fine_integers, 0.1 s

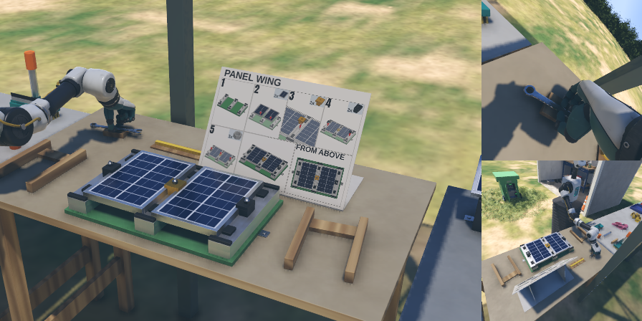R 663 -396 13, 0 0 -100, 100 -10 0, 2, tips 18 34 106, 19 58 107, 7 44 69, -10 41 62, -22 40 56. Base. Camera -926 -1090 811, 87 17 -47, 20 -98 2
66310,-39554,1350,-23247,-21091,6,237,1755,3379,10604,1855,5832,10724,671,4401,6900,-969,4072,6176,-2169,4040,5582,0,0,0

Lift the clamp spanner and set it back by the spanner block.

66274,-39512,2019,-23235,-21090,20,0,1808,3623,10468,1920,5434,10559,666,4396,6975,-974,4089,6172,-2147,4039,5571,11,7,2
